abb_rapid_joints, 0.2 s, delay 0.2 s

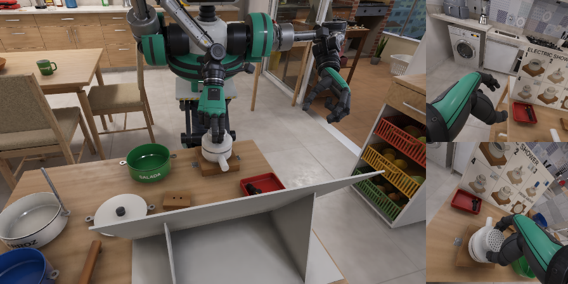R joints 154 6 -136 116 93 -47 106, 467 -6 114, -1 -1 -100, 99 -13 -1, 50, tips 16 13 124, 24 79 125, 8 79 125, -10 43 56, -22 42 51. L joints 37 95 -23 130 64 -42 102, 517 265 202, 40 -63 -67, -84 -55 1, 57, tips 15 -11 124, 24 -83 125, 6 -83 125, -10 -41 65, -21 -39 59. Torso joints 227. Base. Camera 1049 -90 508, -80 10 -59, 11 99 2
T_ROB_R: MoveAbsJ [154.1,5.8,-136.3,115.8,92.7,-47.1,105.7], vmax, fine, tool0;
T_ROB_R: g_MoveTo 50.5;
T_ROB_R: Set_thumb [16.5,13.4,124.5];
T_ROB_R: Set_index [24.1,78.6,125.2];
T_ROB_R: Set_middle [7.7,79.1,125.3];
T_ROB_R: Set_ring [-10.4,42.8,56.0];
T_ROB_R: Set_little [-22.0,42.1,51.2];
T_ROB_L: MoveAbsJ [37.1,94.6,-23.0,129.5,63.8,-42.4,102.3], vmax, fine, tool0;
T_ROB_L: g_MoveTo 57.1;
T_ROB_L: Set_thumb [15.3,-10.6,124.2];
T_ROB_L: Set_index [23.8,-82.6,125.3];
T_ROB_L: Set_middle [5.7,-82.8,125.1];
T_ROB_L: Set_ring [-9.7,-40.7,65.4];
T_ROB_L: Set_little [-21.1,-38.9,59.4];
Set_torso [226.6];
Set_base [0.0,0.0,0.0];

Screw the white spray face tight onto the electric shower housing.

T_ROB_R: MoveAbsJ [132.9,2.0,-120.7,95.2,101.1,-91.6,138.7], vmax, fine, tool0;
T_ROB_R: g_MoveTo 35.1;
T_ROB_R: Set_thumb [15.4,39.7,119.3];
T_ROB_R: Set_index [22.1,66.5,123.9];
T_ROB_R: Set_middle [6.5,68.6,123.4];
T_ROB_R: Set_ring [-10.5,42.5,56.1];
T_ROB_R: Set_little [-21.3,41.3,51.8];
T_ROB_L: MoveAbsJ [37.0,94.1,-22.9,129.5,63.5,-42.9,102.2], vmax, fine, tool0;
T_ROB_L: g_MoveTo 56.9;
T_ROB_L: Set_thumb [15.3,-10.2,124.2];
T_ROB_L: Set_index [23.8,-82.4,125.3];
T_ROB_L: Set_middle [5.7,-83.0,125.2];
T_ROB_L: Set_ring [-9.8,-40.7,65.2];
T_ROB_L: Set_little [-20.8,-39.2,59.0];
Set_torso [227.5];
